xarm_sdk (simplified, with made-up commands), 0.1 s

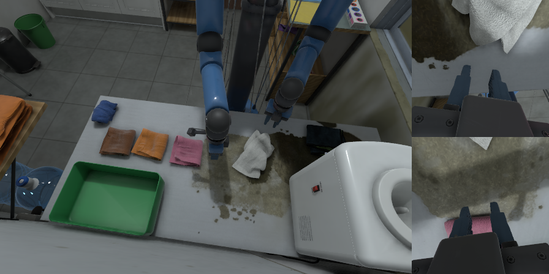R 528 -115 834, 5 2 -100, 99 13 5, 30. L 336 118 817, 0 0 -100, -25 -97 0, 30. Base. Camera 824 -121 1540, -45 -5 -89, -15 99 2
right.set_servo_cartesian([528.2, -114.6, 834.0, 177.0, -0.6, 97.7])
right.set_gripper_position(275)
left.set_servo_cartesian([335.8, 118.2, 817.0, -179.8, 0.0, -14.8])
left.set_gripper_position(273)
base.move(0.0, 0.0, 0.0)

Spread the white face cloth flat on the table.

right.set_servo_cartesian([531.0, -90.8, 829.7, 175.9, -0.9, 106.7])
left.set_servo_cartesian([335.9, 118.1, 817.0, -179.8, 0.0, -14.7])
base.move(0.0, 0.1, 0.0)
